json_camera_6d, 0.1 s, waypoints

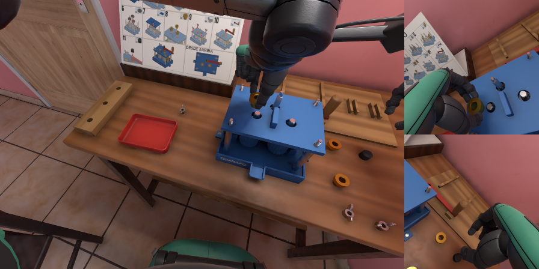R 384 -36 353, 1 58 81, 7 -81 58, 12, tips 15 28 124, 15 66 126, 7 43 74, -10 40 66, -22 39 60. L 113 -77 357, 2 57 82, -14 82 -56, 24, tips 15 -28 124, 24 -66 125, 6 -67 125, -10 -43 56, -22 -42 51. Base. Head 6 46. Camera 1266, -2 -58 -81
{"right": {"position": [0.384, -0.036, 0.353], "rotation": [-0.998, -0.052, 0.048, 0.070, -0.812, 0.579], "gripper": 0.012, "thumb": [0.015, 0.028, 0.124], "index": [0.015, 0.066, 0.126], "middle": [0.007, 0.043, 0.074], "ring": [-0.010, 0.040, 0.066], "little": [-0.022, 0.039, 0.060]}, "left": {"position": [0.113, -0.077, 0.357], "rotation": [0.990, 0.107, -0.095, -0.142, 0.817, -0.558], "gripper": 0.024, "thumb": [0.015, -0.028, 0.124], "index": [0.024, -0.066, 0.125], "middle": [0.006, -0.067, 0.125], "ring": [-0.010, -0.043, 0.056], "little": [-0.022, -0.042, 0.051]}, "base": [0.000, 0.000, 0.000], "head": [0.111, 0.804]}

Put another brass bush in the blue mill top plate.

{"right": {"position": [0.383, -0.037, 0.352], "rotation": [-0.997, -0.058, 0.055, 0.080, -0.812, 0.578], "gripper": 0.012, "thumb": [0.015, 0.028, 0.124], "index": [0.015, 0.065, 0.125], "middle": [0.007, 0.044, 0.074], "ring": [-0.010, 0.040, 0.065], "little": [-0.021, 0.039, 0.060]}, "left": {"position": [0.123, -0.068, 0.372], "rotation": [0.983, 0.137, -0.125, -0.184, 0.814, -0.551], "gripper": 0.009, "thumb": [0.016, -0.044, 0.120], "index": [0.022, -0.058, 0.123], "middle": [0.006, -0.059, 0.122], "ring": [-0.010, -0.043, 0.056], "little": [-0.021, -0.041, 0.052]}, "base": [0.000, 0.000, 0.000], "head": [0.118, 0.801]}
